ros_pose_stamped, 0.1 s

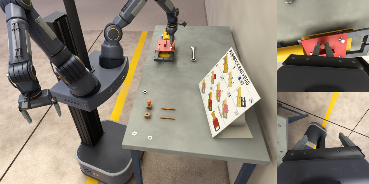R 98 -450 1075, 0 0 -100, -76 -65 0, 110. L 302 606 921, 0 0 -100, -1 -100 0, 18. Base. Camera 750 -823 1712, -36 67 -65, 90 42 -7
right_pose: {position: {x: 0.0979, y: -0.4500, z: 1.0747}, orientation: {x: 0.907, y: -0.420, z: 0.000, w: 0.000}}
right_gripper: {position: 0.1100}
left_pose: {position: {x: 0.3024, y: 0.6055, z: 0.9206}, orientation: {x: -1.000, y: 0.003, z: 0.000, w: 0.001}}
left_gripper: {position: 0.0184}
base: {forward: 0.0000, left: 0.0000, turn_left: 0.000}

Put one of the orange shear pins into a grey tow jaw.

left_pose: {position: {x: 0.3027, y: 0.6059, z: 0.9174}, orientation: {x: -1.000, y: 0.003, z: 0.000, w: 0.001}}
left_gripper: {position: 0.0000}
